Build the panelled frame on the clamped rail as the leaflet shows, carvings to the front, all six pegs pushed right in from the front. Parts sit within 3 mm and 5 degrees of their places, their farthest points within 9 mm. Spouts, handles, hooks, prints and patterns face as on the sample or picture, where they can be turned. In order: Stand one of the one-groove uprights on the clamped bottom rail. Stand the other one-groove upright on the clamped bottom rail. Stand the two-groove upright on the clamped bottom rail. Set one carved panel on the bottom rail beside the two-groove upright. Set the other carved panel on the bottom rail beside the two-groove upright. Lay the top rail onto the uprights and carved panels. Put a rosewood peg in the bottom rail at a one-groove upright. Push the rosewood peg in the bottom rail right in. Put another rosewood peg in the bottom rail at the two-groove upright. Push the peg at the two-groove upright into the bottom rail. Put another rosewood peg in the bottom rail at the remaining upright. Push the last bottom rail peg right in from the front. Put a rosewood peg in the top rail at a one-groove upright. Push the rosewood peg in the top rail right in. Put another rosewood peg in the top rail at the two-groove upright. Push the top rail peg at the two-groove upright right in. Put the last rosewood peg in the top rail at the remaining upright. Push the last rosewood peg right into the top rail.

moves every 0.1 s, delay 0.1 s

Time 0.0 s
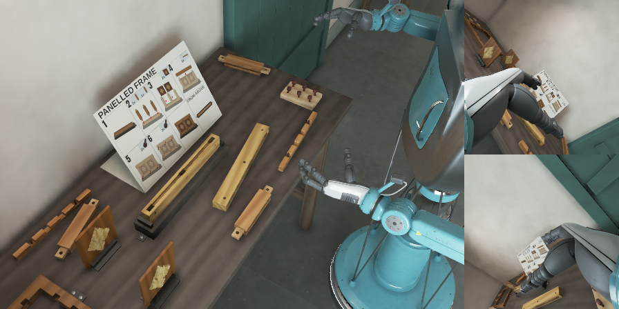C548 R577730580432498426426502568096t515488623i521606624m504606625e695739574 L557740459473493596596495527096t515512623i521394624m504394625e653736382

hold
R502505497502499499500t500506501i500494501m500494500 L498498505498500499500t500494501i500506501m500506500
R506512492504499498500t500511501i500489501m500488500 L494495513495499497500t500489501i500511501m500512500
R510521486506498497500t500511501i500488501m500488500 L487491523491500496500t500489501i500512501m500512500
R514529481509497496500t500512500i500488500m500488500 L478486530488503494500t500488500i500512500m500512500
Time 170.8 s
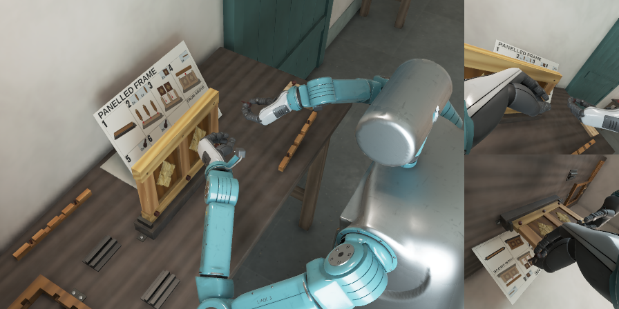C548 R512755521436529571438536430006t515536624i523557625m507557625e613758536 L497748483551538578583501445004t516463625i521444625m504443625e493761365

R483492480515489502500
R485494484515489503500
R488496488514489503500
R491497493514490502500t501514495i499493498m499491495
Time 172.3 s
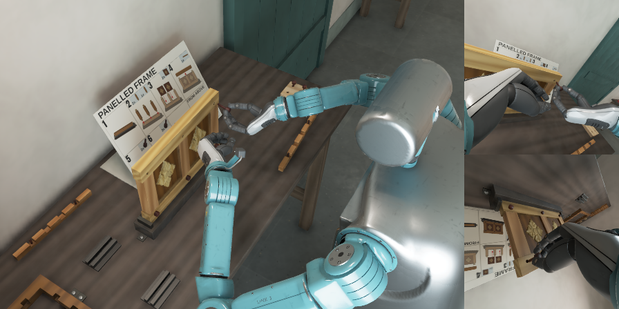C548 R499750511417498555455560434006t515536624i524557625m506557625e605755536 L497748483551538578583501445004t516463625i521444625m504443625e493761365

R501500499
hold
hold
R499499501499499499500
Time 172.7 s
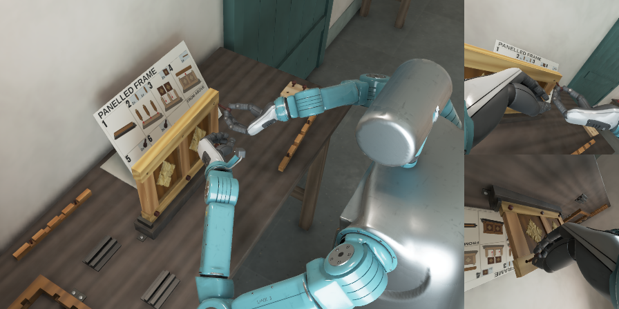C548 R499750511417498555455560434006t515536624i524557625m506557625e605755536 L497748483551538578583501445004t516463625i521444625m504443625e493761365

R498498502498497498500
R498498503498496498500
R498499503499496498500
R498500502499497497500
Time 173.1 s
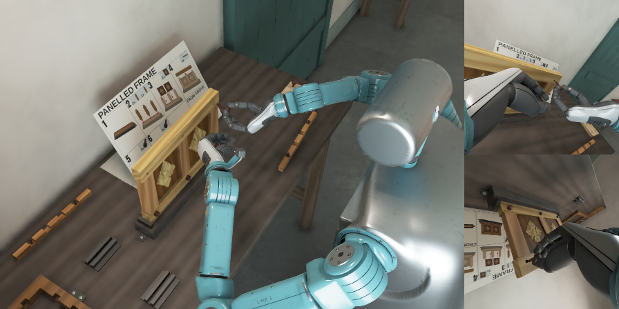C548 R499749512414502552459560431006t515536624i524557625m506557625e605753538 L497748483551538578583501445004t516463625i521444625m504443625e493761365

R497500502498497497500
R496500503
R495499504
R495500504
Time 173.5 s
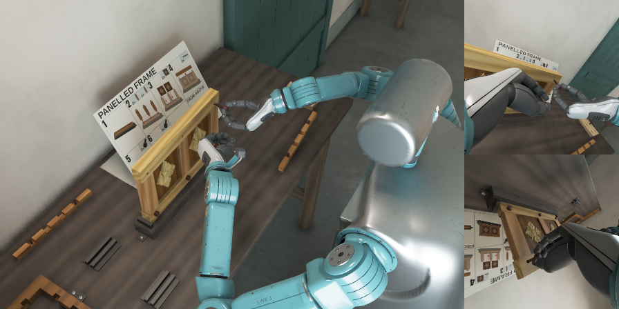C548 R497750513413505549463560429006t515536624i524557625m506557625e605751539 L497748483551538578583501445004t516463625i521444625m504443625e493761365

R494500503
R495500503
R495500503
R496501503
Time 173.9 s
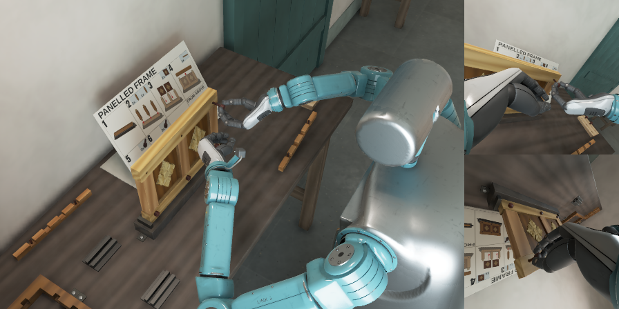C548 R495749514413505549463560429006t515536624i524556625m506557625e604751539 L497748483551538578583501445004t516463625i521444625m504443625e493761365

hold
R497501503
hold
hold
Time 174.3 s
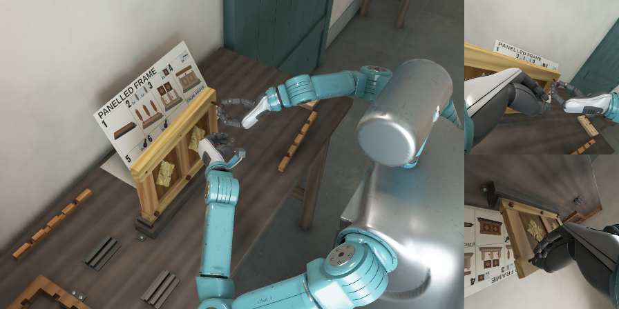C548 R494749515413505549464560428006t515535624i524556625m506556624e604750538 L497748483551538578583501445004t516463625i521444625m504443625e493761365

hold
Rt500507498i499497499m500496499
R499500501t500501500i500500501m500499500
R500500501t500499500i500501500m500501500
Rt500499500i500502500m500502500
Rt500498499i500502499m500502499
Rt500498500i500503500m500503500
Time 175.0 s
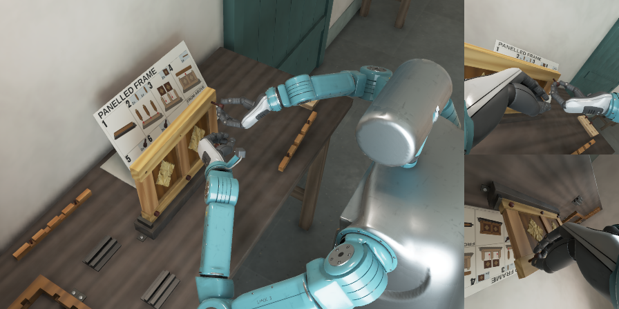C548 R494750515413505549464560428010t515533624i524558626m506558625e604750539 L497748483551538578583501445004t516463625i521444625m504443625e493762365

Rt500494500i500507500m500507500
Rm500508500
Rm500505500
Ri500502500
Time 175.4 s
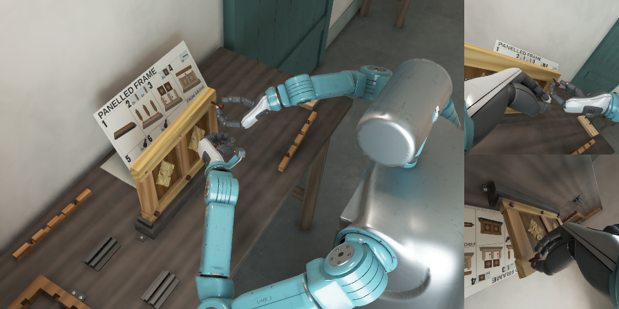C548 R494750515413505549463560429021t515529624i524564625m506565625e604750539 L497748483551538578583501445004t516463625i521444625m504443625e493761365

R501499499
R508499494
R516499490499500500500
R520500490495504499500
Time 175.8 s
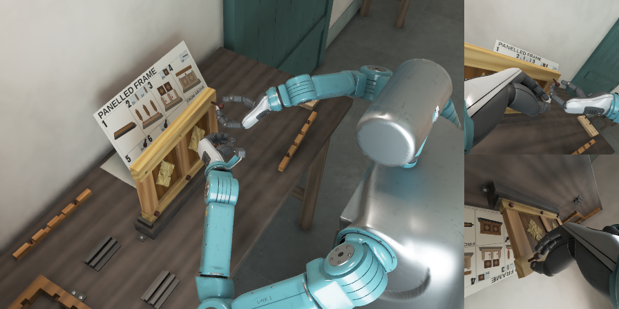C548 R495749514413505549463560429024t515527624i524566625m506567625e604750539 L497748483551538578583501445004t516463625i521444625m504443625e493761365

R520500493491508498500
R519502498488510497500
R519504503486511497500
R520506510486512497500
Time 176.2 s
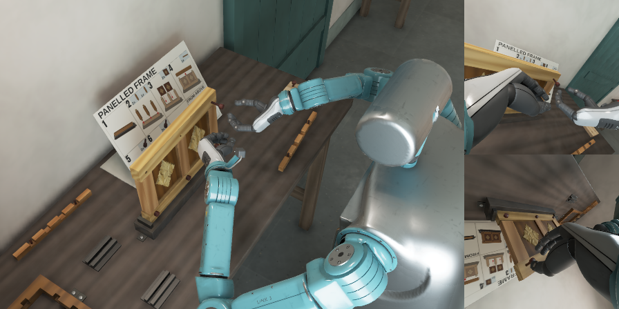C548 R504750511418513556458552426024t515527624i524566625m506567625e607752539 L497748483551537578583501445004t516463625i521444625m504443625e493761365

R519507515486512497500 L500500502
R518508520486512498500 L501501511
R518510524486512497500 L502502524
R519511527486511497500 L505503537501499499500
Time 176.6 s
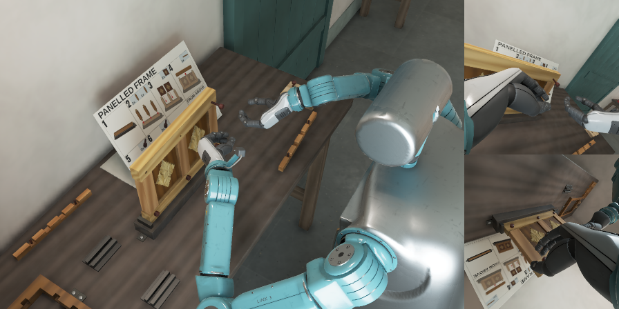C548 R513753517429529565446538425024t515527624i524566625m506567625e614753539 L497749485551537578583501445004t516463625i521444625m504443625e493762367

R519511530486511497500 L510504546501499498500
R518511532486512497500 L519504548500499498500
R518511534486512497500 L527504546499499499500e515504547
R519511534486512498500 L531505542498499500500e516502544
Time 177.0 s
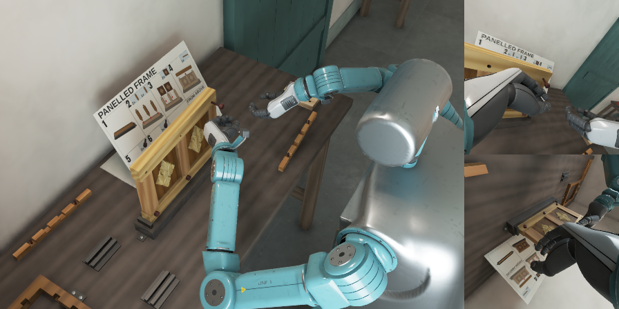C548 R521758530442545568435525428024t515527624i524566625m506567625e625751541 L502750502551536578584499445004t516463625i521444625m504443625e497765385

R520511535486512498500 L529504537498499500500e517501539
R520511536486511497500 L515504527498499499500e512498527
R519510537486511497500 L500502517
R520509536486512497500 L492500509
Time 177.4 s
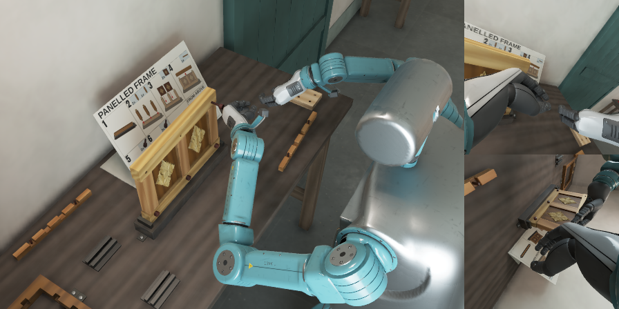C548 R530764544456561566424513436024t515527624i524566625m506567625e637746541 L513752518551538577584497446004t516463625i521444625m504443625e503765401

R520509536486512497500 L492500504
R521509536486511497500 L492500502
R521509536486511497500 L490501501
R521509536486512497500 L489501502
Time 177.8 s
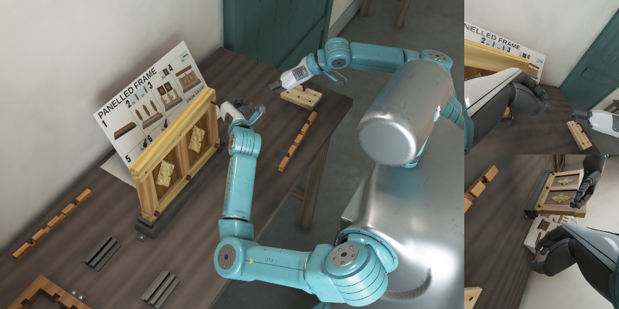C548 R540768559469576557415504448024t515527624i524566625m506567625e644739541 L511752520551538578584497447003t516463625i521444625m504446625e503763403

R520509535486512497500 L489501503m500496501
R520509533486512497500 L489500503
R520510532486512497500 L489500503m500495502
R519510531486512497500 L491500502
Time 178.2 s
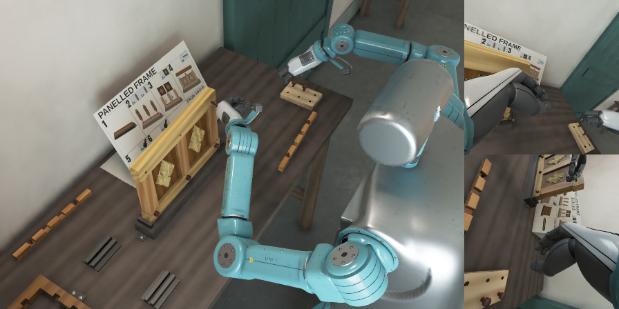C548 R550772573481587545407498463024t515527624i524566625m506567625e647736541 L508752521550538578585497447003t516463625i521444625m504446624e503762403

R518511530486511497500 Lm500494502
R517512527487511497500
R516513525487512496500 Lm500494501
R514515522486512496500
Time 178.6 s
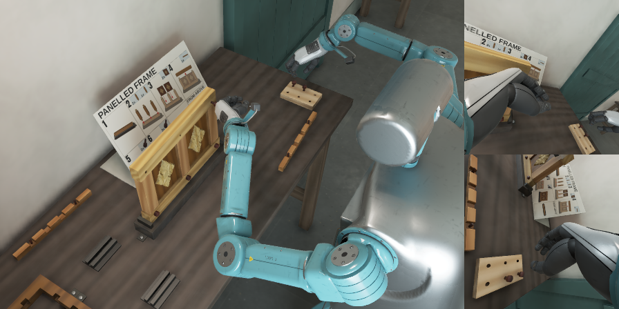C548 R558777585490596528402496480024t515527624i524566625m506567625e646737541 L507752522550538578585497447004t516463625i521444625m504444625e503762404

R511517519486512497500
R508519514487511497500
R505520510489510497500
R502518506492507498500
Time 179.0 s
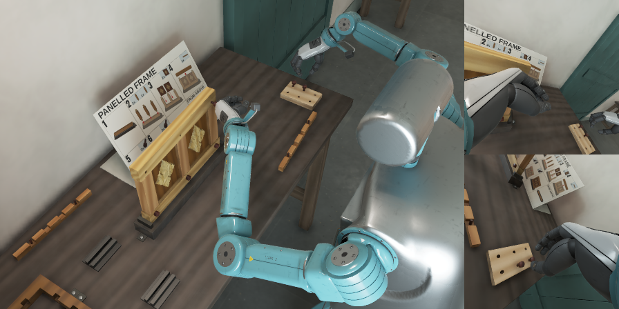C548 R564784592498600508400498498024t515527624i524566625m506567625e640741542 L507752522550538578585497447004t516463625i521444625m504443625e503762404

R500516503495504499500 Lm499496501
R499510501498502499500
Lm499497501
L494501499
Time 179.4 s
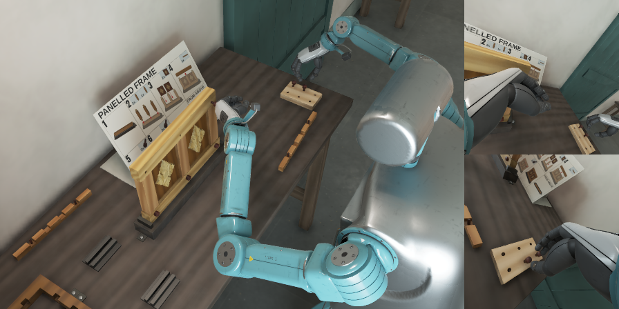C548 R565790593500600500400500505024t515527624i524566625m506567625e636744542 L507752522550538578585497447004t516463625i521444625m504443625e503762404

hold
Lm500497501
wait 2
R498500501 Lm500498501
hold
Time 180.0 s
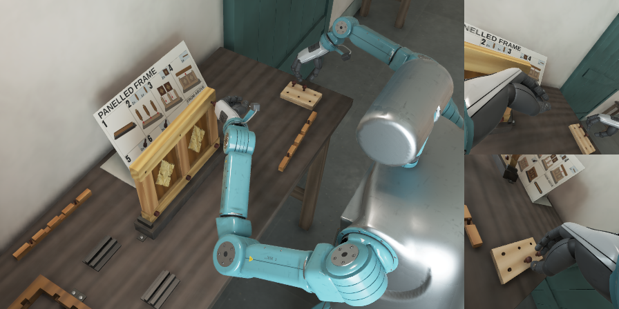C548 R565790593500600500400500505024t515527624i524566625m506567625e636744542 L507752522550538578585497447004t516463625i521444625m504443626e503762404

hold
R500501500 Lm501498500
hold
R499506499 L495500500
R499515498 L494499502m500497501
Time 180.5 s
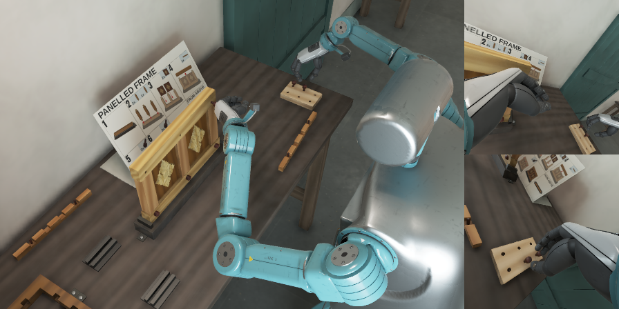C548 R565790593500600500400500505024t515527624i524566625m506567625e636744542 L507752522550538578585497447004t516463625i521444625m505444625e503762404

R500521497t500504500i500495500m500496500 L493499503
R500522499 L491500503m499496501
R499516500t500504500i500495500m500496500 L491500503
R499509500t500503501i500496500m500496501 L490500503
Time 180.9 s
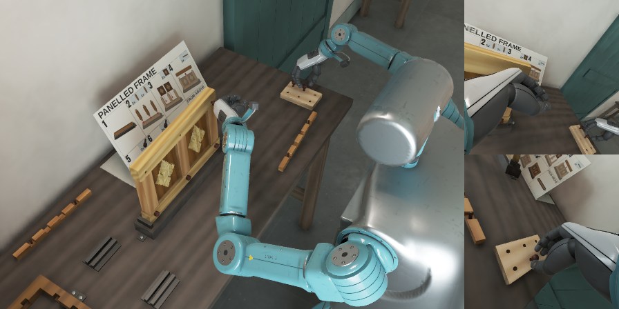C548 R565798592500600500400500505018t515530624i524563625m506564625e636746541 L506752523550538578585497447004t516463625i521444625m504444625e503761405

Rt500503501m500496501 L490501503
Rt500499500i500499500m501500500 L490501502
Rt500505498i499497499m500497498 L492500502m500496501
R499500501t500502500i499500500m500499500 Lm500495501
